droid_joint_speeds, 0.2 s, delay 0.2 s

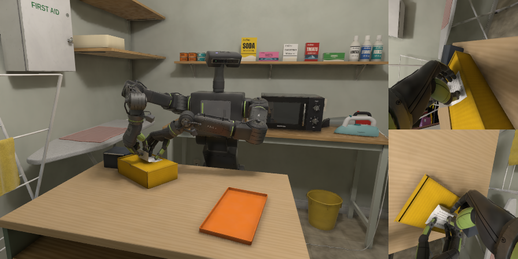R joints 111 33 -114 72 107 -96 69, 503 -229 116, -61 20 -77, 59 -54 -60, 3, tips 15 34 124, 16 59 125, 6 44 74, -10 40 66, -21 39 60. L joints 78 4 -77 84 86 -50 -52, 454 -205 85, 42 -31 -85, 47 88 -9, 33, tips 13 -23 124, 21 -71 125, 4 -71 125, -13 -72 122, -27 -73 109. Torso joints 363. Base. Camera 1465 253 445, -94 -25 -21, -26 96 1

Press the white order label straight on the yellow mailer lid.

[0.00, 0.00, 0.00, 0.00, 0.00, 0.00, 0.00, 0.97, 0.000, 0.000, 0.000, 0.000, 0.000, 0.000, 0.000, 0.000, 0.000, 0.000, 0.000, 0.000, 0.000, 0.000, 0.000, 0.00, 0.00, 0.00, 0.00, 0.00, 0.00, -0.01, 0.65, 0.000, 0.000, 0.000, 0.000, 0.000, 0.000, 0.000, 0.000, 0.000, 0.000, 0.000, 0.000, 0.000, 0.000, 0.000, 0.000, 0.000, 0.000, 0.00]
